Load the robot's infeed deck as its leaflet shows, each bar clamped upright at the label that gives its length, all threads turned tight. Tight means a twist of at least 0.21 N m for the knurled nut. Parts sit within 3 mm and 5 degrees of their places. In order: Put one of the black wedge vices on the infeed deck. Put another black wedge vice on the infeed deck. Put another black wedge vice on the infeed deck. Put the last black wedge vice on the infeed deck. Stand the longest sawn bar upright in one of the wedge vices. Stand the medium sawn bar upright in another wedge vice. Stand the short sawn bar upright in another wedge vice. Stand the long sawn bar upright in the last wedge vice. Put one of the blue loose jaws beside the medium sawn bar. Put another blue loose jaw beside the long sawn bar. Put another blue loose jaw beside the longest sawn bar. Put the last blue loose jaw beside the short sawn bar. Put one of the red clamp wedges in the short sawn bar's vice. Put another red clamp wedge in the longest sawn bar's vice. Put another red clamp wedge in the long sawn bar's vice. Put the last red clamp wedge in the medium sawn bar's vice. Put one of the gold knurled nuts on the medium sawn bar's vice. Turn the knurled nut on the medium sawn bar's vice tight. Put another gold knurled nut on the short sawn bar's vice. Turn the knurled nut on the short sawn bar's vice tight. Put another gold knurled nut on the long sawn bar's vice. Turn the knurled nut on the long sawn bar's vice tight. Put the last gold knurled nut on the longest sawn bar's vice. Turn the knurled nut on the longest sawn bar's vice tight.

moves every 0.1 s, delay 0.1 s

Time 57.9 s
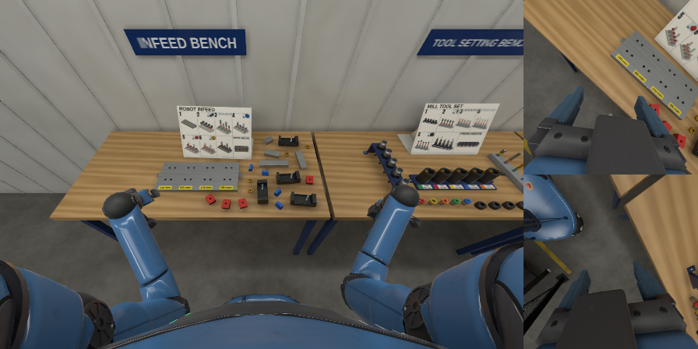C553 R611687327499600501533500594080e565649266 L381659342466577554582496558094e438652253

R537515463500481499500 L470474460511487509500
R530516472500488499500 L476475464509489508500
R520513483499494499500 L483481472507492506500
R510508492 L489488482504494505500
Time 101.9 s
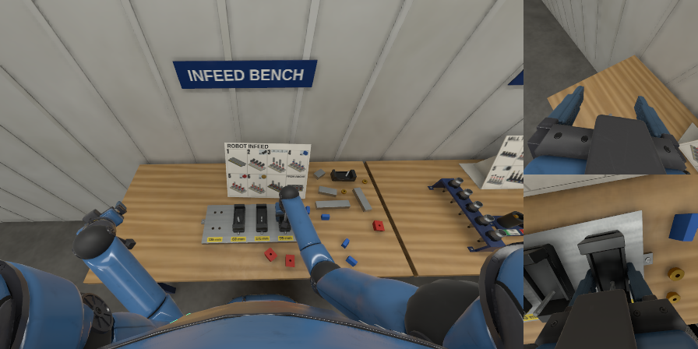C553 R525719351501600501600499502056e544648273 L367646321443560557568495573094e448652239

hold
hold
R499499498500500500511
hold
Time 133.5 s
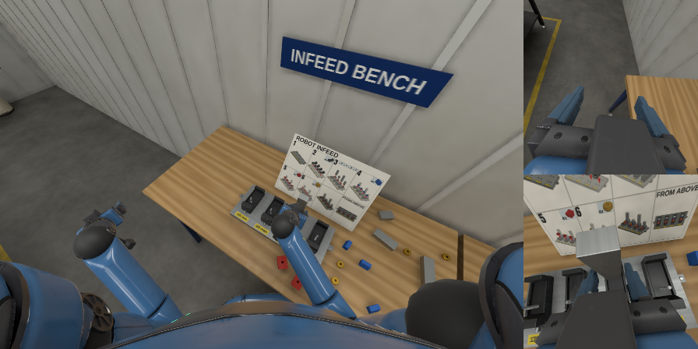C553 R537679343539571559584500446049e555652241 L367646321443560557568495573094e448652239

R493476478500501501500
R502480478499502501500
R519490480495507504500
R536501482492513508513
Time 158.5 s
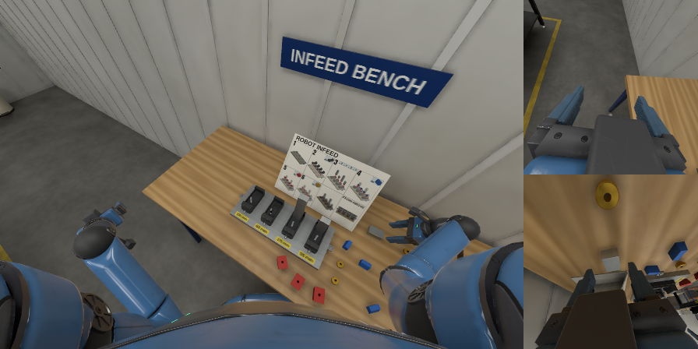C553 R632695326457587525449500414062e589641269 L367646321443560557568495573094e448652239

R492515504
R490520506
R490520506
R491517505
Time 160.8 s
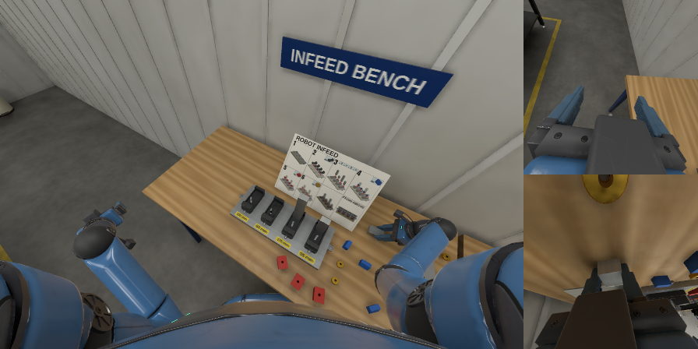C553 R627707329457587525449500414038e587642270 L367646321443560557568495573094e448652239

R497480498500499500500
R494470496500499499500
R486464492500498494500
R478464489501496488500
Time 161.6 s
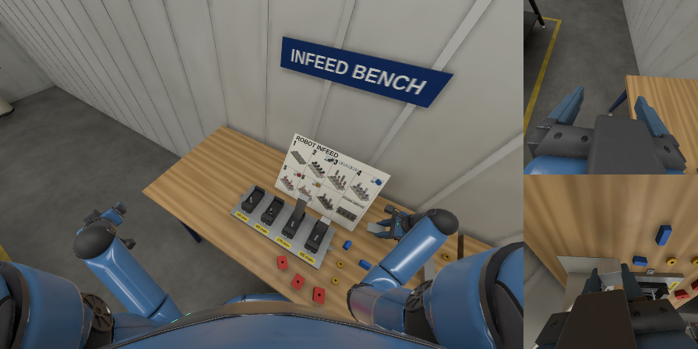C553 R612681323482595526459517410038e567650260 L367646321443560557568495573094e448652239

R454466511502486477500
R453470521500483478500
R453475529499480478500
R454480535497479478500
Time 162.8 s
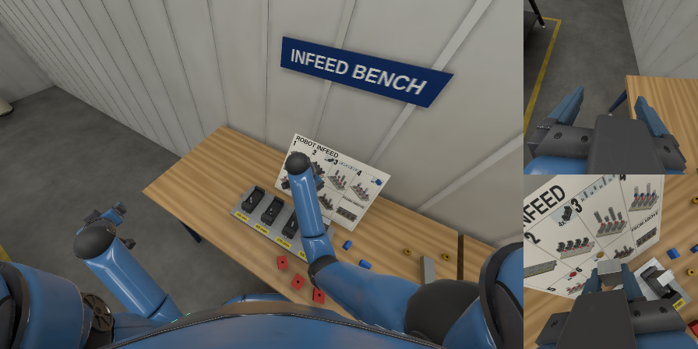C553 R551658364551581528550498413038e543646278 L367646321443560557568495573094e448652239

R449518514510481487500
R450526499512480489500
R453533487513481490500
R458536479513483492500
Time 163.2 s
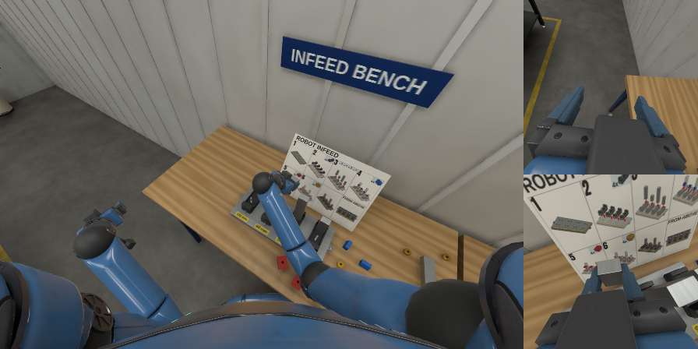C553 R529668369554565553571497430038e537647273 L367646321443560557568495573094e448652239

R464535476511485494500
R475532479507489496500
R486526485504494498500
R496516493502498500500
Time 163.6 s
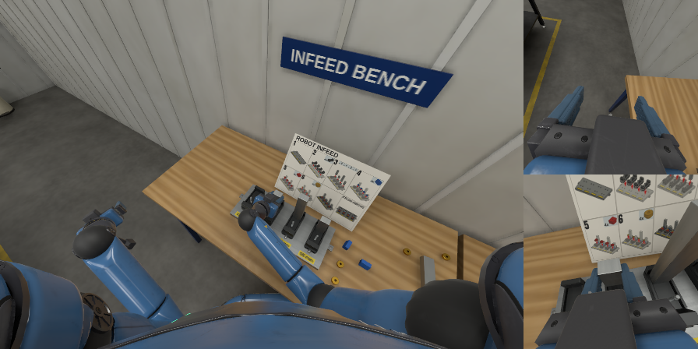C553 R515682360548551571583499445038e540651260 L367646321443560557568495573094e448652239

R500508499
hold
R501501500
hold
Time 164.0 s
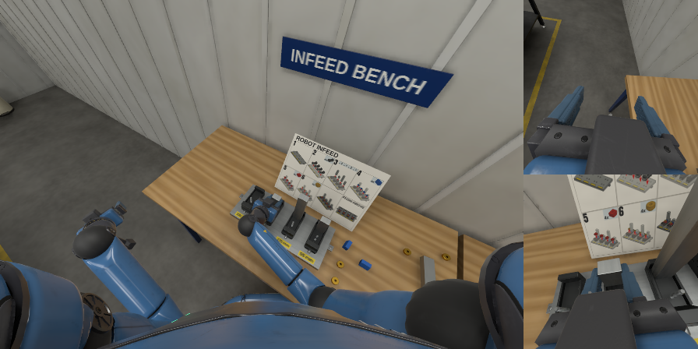C553 R514685359547551572584500446038e541651258 L367646321443560557568495573094e448652239

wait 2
R501501500
R501503501
R501504501
R501504502
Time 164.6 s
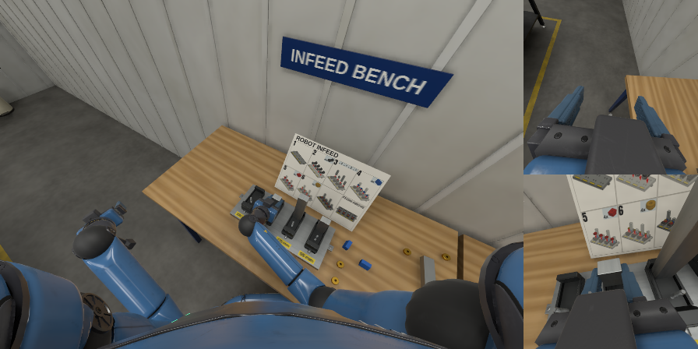C553 R515686359547551572584500446038e541651258 L367646321443560557568495573094e448652239

R502504502
R502504501
R501505501
R501505501
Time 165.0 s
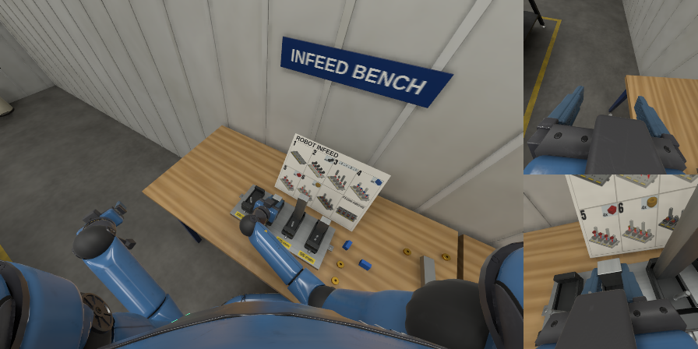C553 R515688360547551572584500446038e541651258 L367646321443560557568495573094e448652239

R500504501
R500505500
R500505500
R500503500
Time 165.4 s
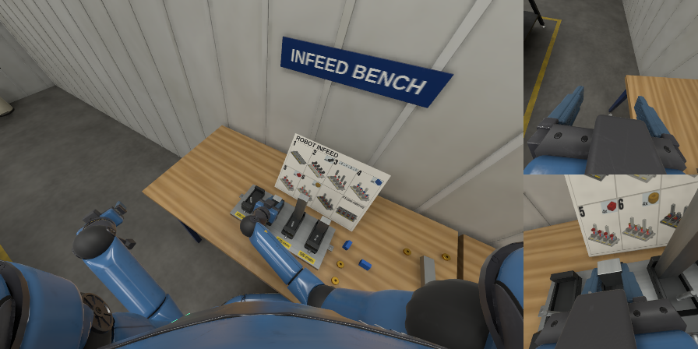C553 R515691360547551572584500446038e541651259 L367646321443560557568495573094e448652239

hold
hold
R500501500499500500511
hold
hold
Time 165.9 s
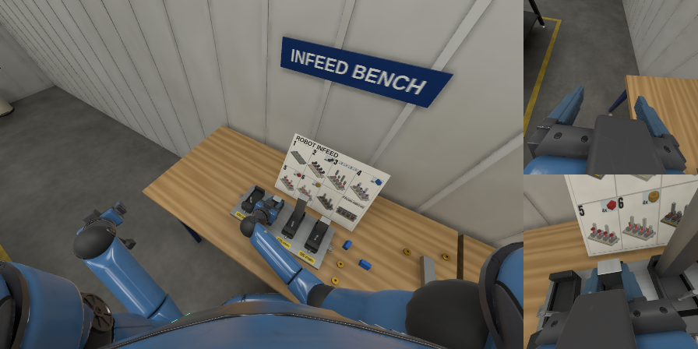C553 R515691361547550573584500446038e541651259 L367646321443560557568495573094e448652239

hold
hold
hold
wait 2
R499498497
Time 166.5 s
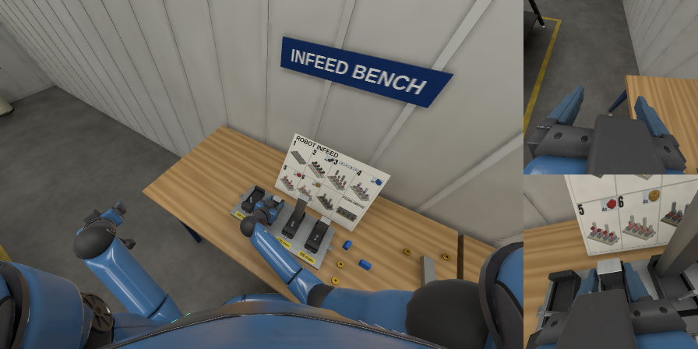C553 R515692361547551572584500446049e541651259 L367646321443560557568495573094e448652239

R496495492
R490488483
R485481474
R487477468
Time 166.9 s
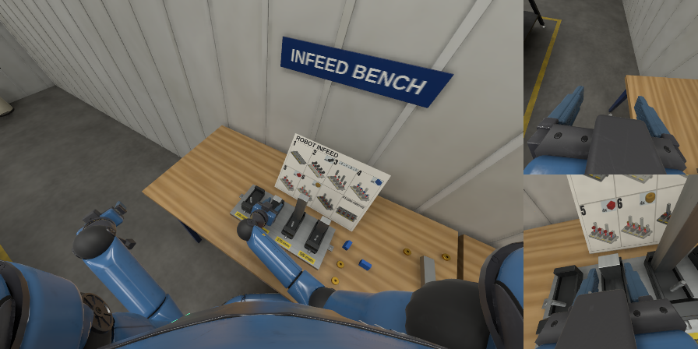C553 R512688355547551572584500446049e541651257 L367646321443560557568495573094e448652239

R495474465500501501500
R513475465499507504500
R532478466498514508513
R547480467497520512500
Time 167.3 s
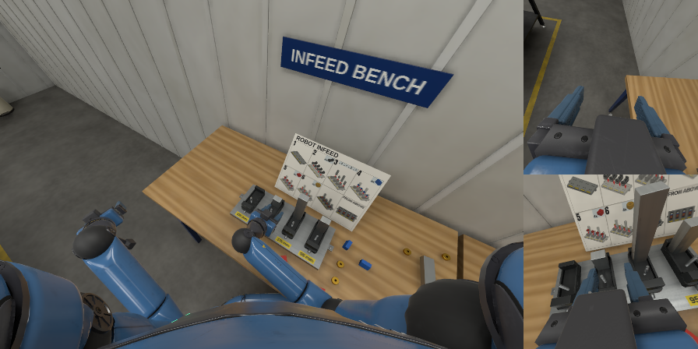C553 R514677340549554569580503440049e546652251 L367646321443560557568495573094e448652239

R556482467497525515500
R560485468498529517500
R561487470499531518500
R561491472501532519500
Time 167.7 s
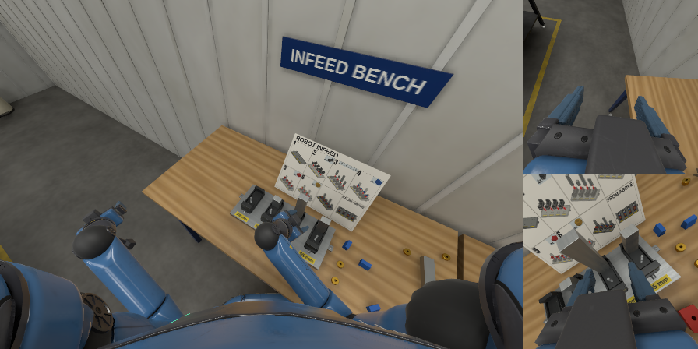C553 R538670326556569546550516415062e555652243 L367646321443560557568495573094e448652239

R561495475503532520500
R558500480504532519500
R554506484504532518500
R551512488505532517500
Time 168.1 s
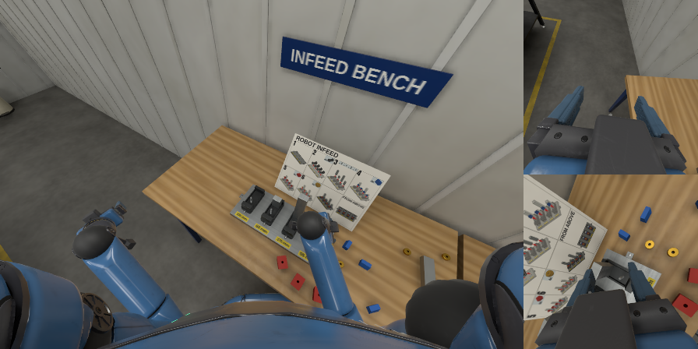C553 R563669317549584524499528404062e557651233 L367646321443560557568495573094e448652239

R550516492506532517500
R551518492508533517500
R552517490510533516500
R553514486511533515500
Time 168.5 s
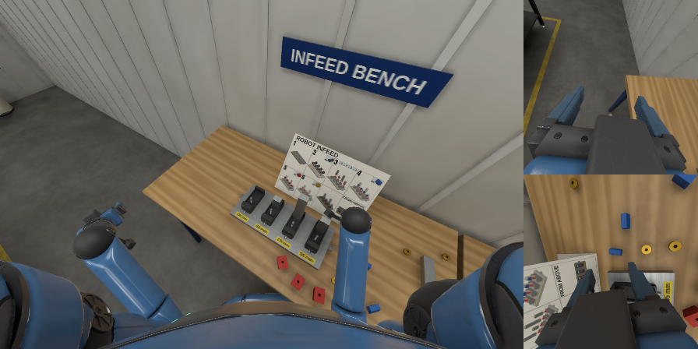C553 R585676313533594512448529420062e549651233 L367646321444560557568495573094e448652239

R554511482512533515500
R555508479513533514500
R556507477514533513500
R559506476515532512500
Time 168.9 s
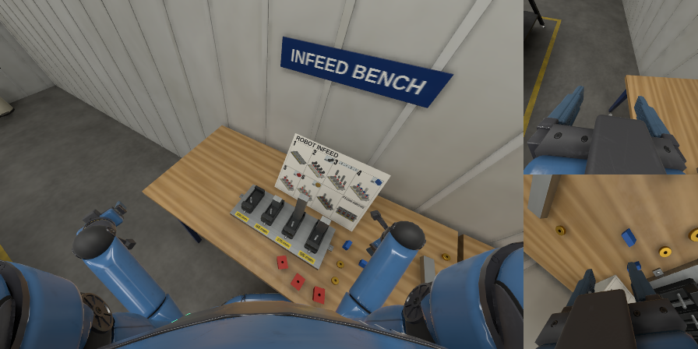C553 R609680305518597517411523461062e546652240 L367646321443560557568495573094e448652239

R560507474516532510500
R560510473516530509500
R560512472516528507500
R559514472514526506500
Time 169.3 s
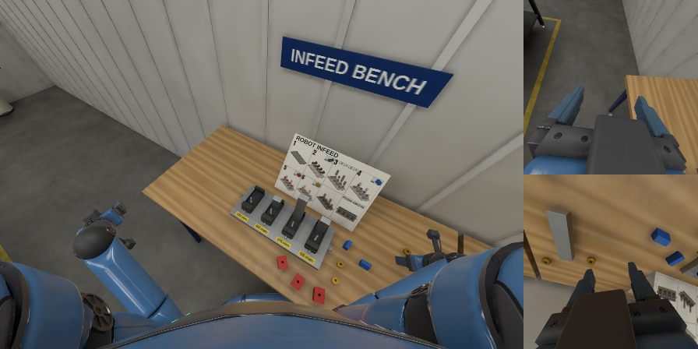C553 R634684294514593534401511509062e553652247 L367646321444560557568495573094e448652239

R556517473513523504500
R546518478510517502500
R533518485506511501500
R519514493503507500500
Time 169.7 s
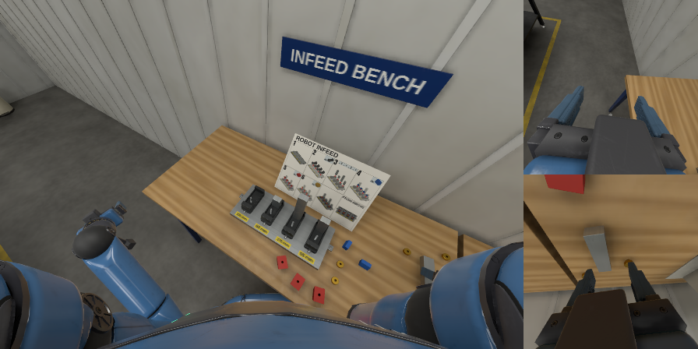C553 R655692284519587545407501538062e565651249 L367646321443560557568495573094e448652239

R508509499501503500500
R502505500
R501502500
hold
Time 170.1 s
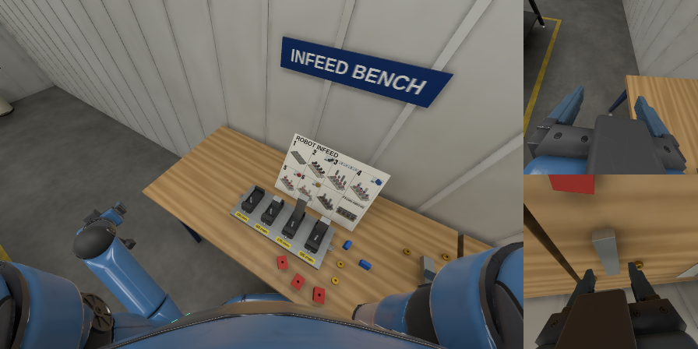C553 R659695283520587545409500541062e568651249 L367646321443560557568495573094e448652239

hold
R501504501
R502508503
R503514506
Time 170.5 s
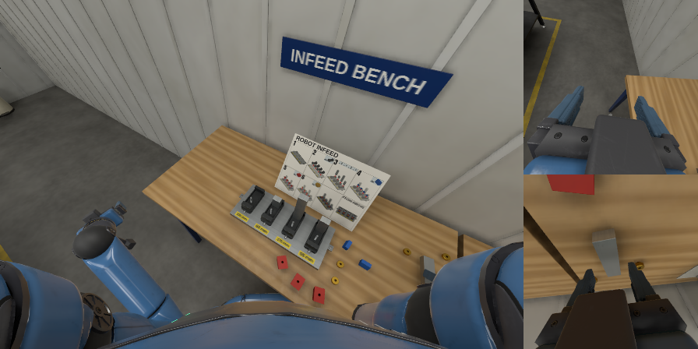C553 R659697284520587545409500541062e568651249 L367646321443560557568495573094e448652239

R505519509
R505520510
R504517508
R503511505
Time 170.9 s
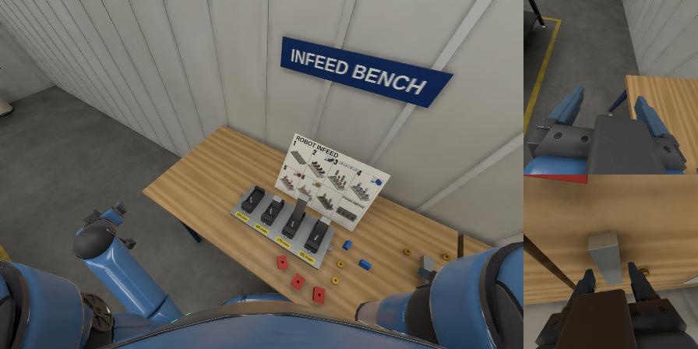C553 R661705288520587545409500541062e570650249 L367646321443560557568495573094e448652239

R501506503
hold
hold
R500499500500501500460
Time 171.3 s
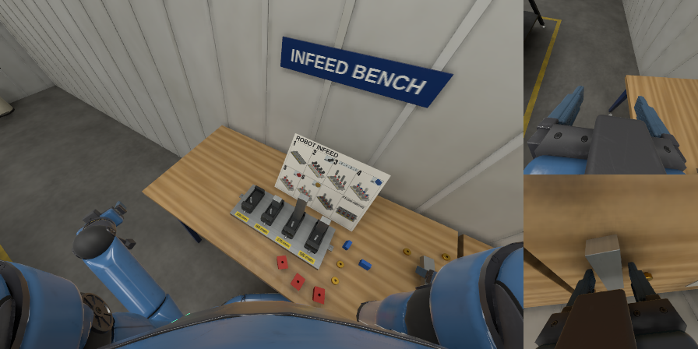C553 R662707289521587545409500541062e571650250 L367646321443560557568495573094e448652239

R501500500500501500460
R500500500500500500460
hold
hold
R500500500500500500460
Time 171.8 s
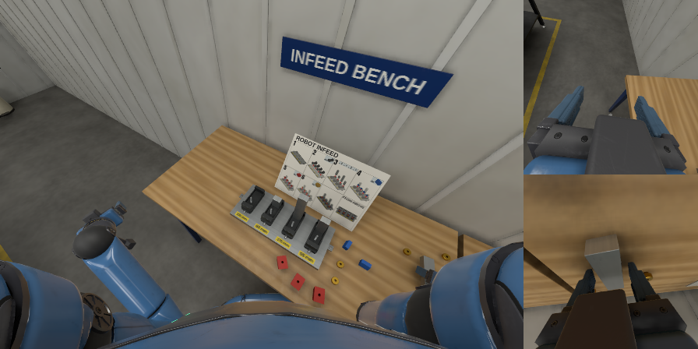C553 R662707289521587545409500542060e571650250 L367646321443560557568495573094e448652239

R500500500500500500460
R500500500500500500490
R500500500500500500490
R500500500500500500490
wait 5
R500496500
R500490500
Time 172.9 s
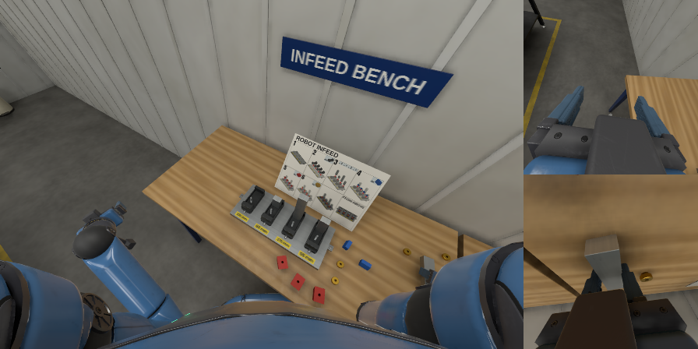C553 R662707289521587545409500542038e571650250 L367646321443560557568495573094e448652239

R499477501
R495466503500499499500
R482459507497494499500
R469458512494489498500
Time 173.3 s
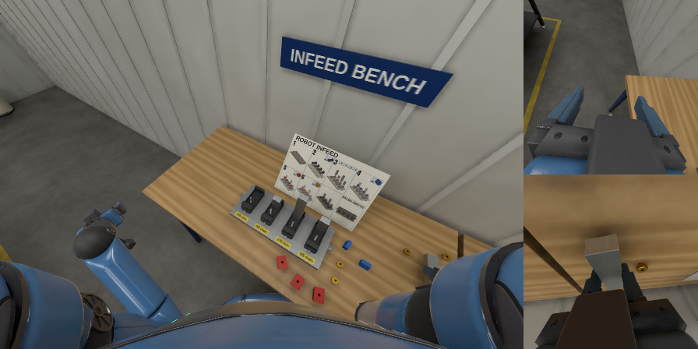C553 R661699289521587545409501541038e569650250 L367646321443560557568495573094e448652239

R458459518492484497500
R451462521490481496500
R448465524488478495500
R448468526488477495500
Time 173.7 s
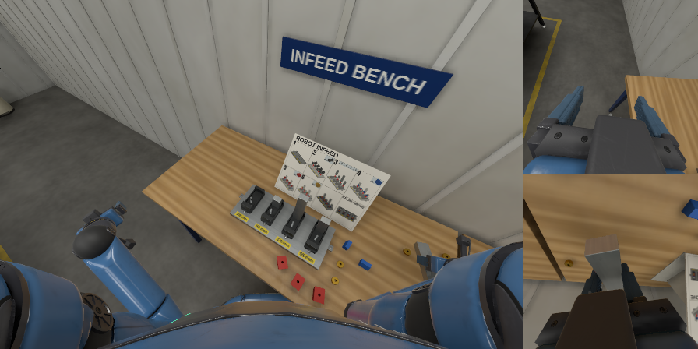C553 R644681296516591538402509520038e562652250 L367646321443560557568495573094e448652239

R448470528489476493500
R448472531489474490500
R449475534491473487500
R450478536494472484500
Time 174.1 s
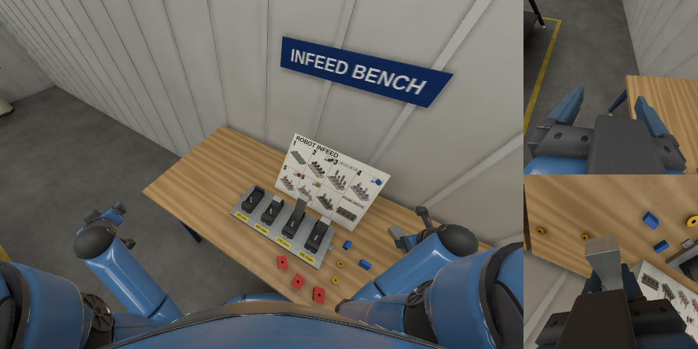C553 R621668309516595526404521482038e557652251 L367646321443560557568495573094e448652239

R450480539495471482500
R450482541494470482500
R451485542493470482500
R452487543492470482500
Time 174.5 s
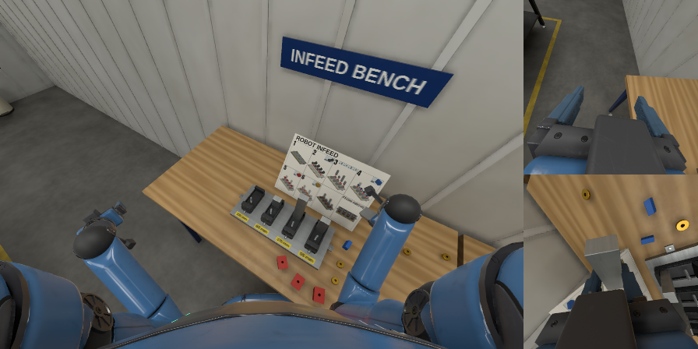C553 R600660325530592526429540442038e554652251 L367646321443560557568495573094e448652239

R451489544490470483500
R450491544488471483500
R450493544487472483500
R449495542487474484500
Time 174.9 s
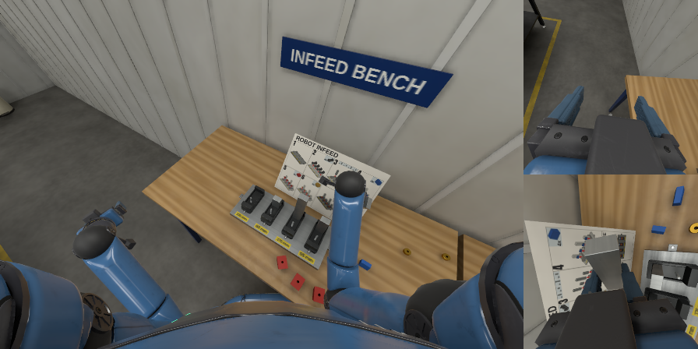C553 R578655344542586528473542413038e552651262 L367646321443560557568495573094e448652239

R448497540488476485500
R447499538489476485500
R444501534492476484500
R441502530496475484500
